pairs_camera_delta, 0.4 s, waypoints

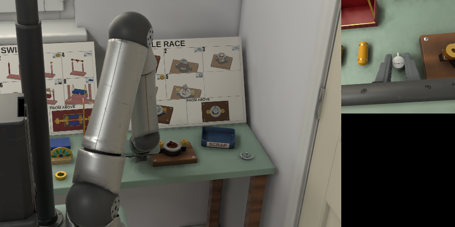R -108 123 1750, -18 26 95, 98 -7 21, 21. Camera 995, 4 -87 -49

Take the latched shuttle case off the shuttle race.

position x=+0 y=+0 z=+0 rotation rx=+0.2 ry=+0.1 rz=-0.3 grip=+15
